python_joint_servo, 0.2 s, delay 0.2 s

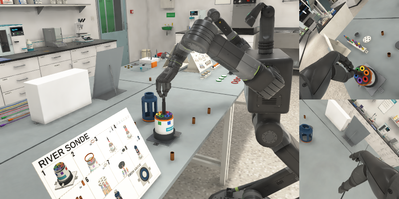R joints 110 82 -59 105 -90 101 -158, 382 -440 386, 0 0 -100, 100 0 0, 96, tips 15 -12 123, 21 106 124, 4 106 125, -13 107 122, -28 104 102. L joints 133 19 -120 105 95 -93 132, 467 132 233, 0 0 -100, -53 -85 0, 7, tips 16 -35 125, 24 -56 126, 6 -58 126, -10 -40 66, -21 -40 59. Torso joints 261. Base. Camera 199 1235 626, 28 -90 -34, -96 -28 -3
right.servo_j([1.928, 1.435, -1.035, 1.830, -1.567, 1.760, -2.759])
right.gripper.move(0.096)
right.move_thumb(0.015, -0.012, 0.123)
right.move_index(0.021, 0.106, 0.124)
right.move_middle(0.004, 0.106, 0.125)
right.move_ring(-0.013, 0.107, 0.122)
right.move_little(-0.028, 0.104, 0.102)
left.servo_j([2.313, 0.339, -2.103, 1.833, 1.654, -1.616, 2.301])
left.gripper.move(0.007)
left.move_thumb(0.016, -0.035, 0.125)
left.move_index(0.024, -0.056, 0.126)
left.move_middle(0.006, -0.058, 0.126)
left.move_ring(-0.010, -0.040, 0.066)
left.move_little(-0.021, -0.040, 0.059)
torso.move(0.261)
base.move(0.000, 0.000, 0.000)

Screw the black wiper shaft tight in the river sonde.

right.servo_j([1.927, 1.437, -1.036, 1.831, -1.567, 1.758, -2.760])
left.servo_j([2.334, 0.623, -2.083, 2.075, 1.361, -1.239, 1.635])
left.gripper.move(0.000)
left.move_thumb(0.016, -0.054, 0.119)
left.move_index(0.022, -0.050, 0.123)
left.move_middle(0.005, -0.048, 0.122)
left.move_ring(-0.010, -0.040, 0.061)
left.move_little(-0.020, -0.040, 0.056)
